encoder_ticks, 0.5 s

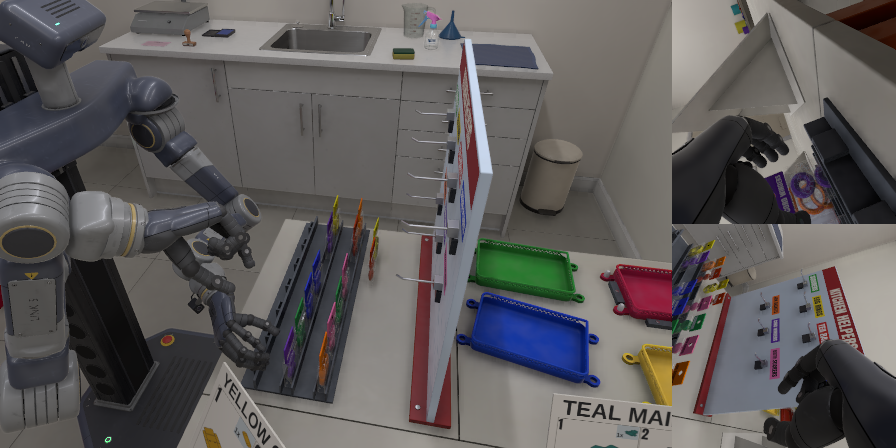R joints 54 82 -18 86 88 -103 -53, 496 -322 382, 60 0 -80, 30 93 23, 16, tips 15 25 125, 15 68 126, 7 44 74, -10 41 66, -21 39 60. L joints -10 39 -68 92 -17 -54 -20, 471 -206 75, 92 -1 -38, 1 100 -1, 63, tips 15 -8 124, 21 -86 125, 4 -86 125, -13 -86 122, -27 -85 110. Torso joints 450. Base. Camera 705 -726 788, -15 78 -60, 98 18 0
2661,2977,1849,3031,3052,881,1440,16,15,25,125,15,68,126,7,44,74,-10,41,66,-21,39,60,1934,2495,1277,3094,1851,1431,1818,63,15,-8,124,21,-86,125,4,-86,125,-13,-86,122,-27,-85,110,450,0,0,2048

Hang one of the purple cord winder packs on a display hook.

2661,2977,1849,3031,3052,881,1440,16,15,24,125,15,68,126,7,44,74,-10,41,66,-21,39,59,1912,2509,1289,3039,1844,1462,1837,63,15,-7,124,21,-86,125,4,-87,125,-13,-86,122,-28,-88,109,450,0,0,2048
